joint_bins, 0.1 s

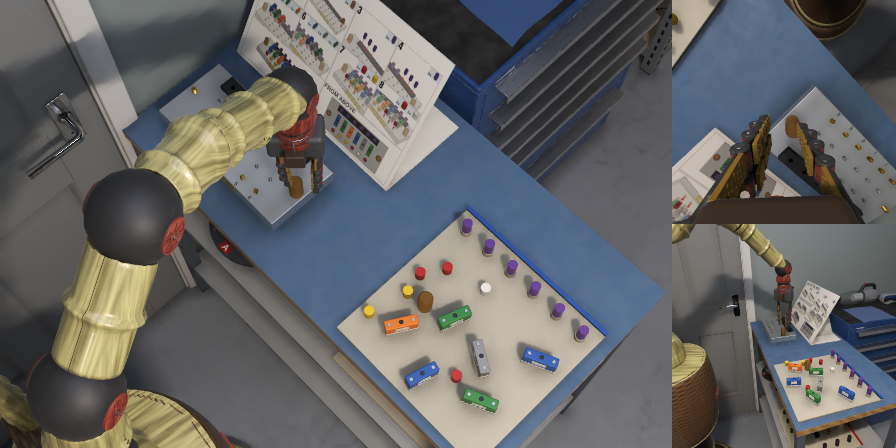R joints -26 16 28 88 0 48 154, 558 260 129, 1 0 -100, -79 61 0, 34. Torso joints 249. Camera 185 -399 1658, 22 33 -92, 80 -60 -3

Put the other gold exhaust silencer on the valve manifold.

130 126 129 130 128 126 111 76 128
